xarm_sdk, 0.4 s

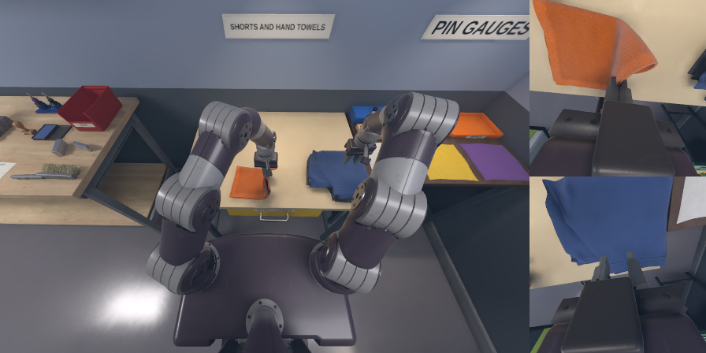R 481 -377 974, 8 -5 -100, 0 -100 5, 33. L 458 -9 912, 0 -2 -100, -7 -100 2, 5. Base. Head 0 58. Camera 12 -2 1592, 53 0 -85, 0 -100 0
right.set_servo_cartesian([481.0, -376.7, 973.8, 177.0, -4.8, 0.3])
right.set_gripper_position(301)
left.set_servo_cartesian([457.6, -9.2, 911.6, 178.8, -0.3, -4.0])
left.set_gripper_position(47)
base.move(0.0, 0.0, 0.0)
head.move(-0.1, 57.9)

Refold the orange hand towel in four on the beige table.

right.set_servo_cartesian([481.1, -376.9, 973.6, 177.0, -4.8, 0.3])
left.set_servo_cartesian([462.1, 43.3, 925.5, 169.7, -0.3, -3.6])
left.set_gripper_position(0)
base.move(-0.1, 0.0, 0.0)
